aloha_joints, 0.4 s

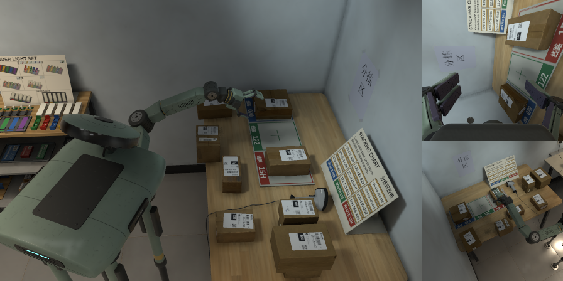R joints -27 99 69 89 86 50 -95, 834 -341 336, 43 -76 -49, -24 42 -87, 120. Torso joints 586. Base. Camera -548 -636 1438, 68 26 -69, 35 -94 -1
[-0.477, 1.723, 1.201, 1.552, 1.504, 0.880, -1.666, 1.00, 0.586, 0.000, 0.000, 0.000]

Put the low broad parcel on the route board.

[-0.477, 1.720, 1.200, 1.550, 1.501, 0.881, -1.662, 1.00, 0.586, 0.051, -0.002, 0.208]
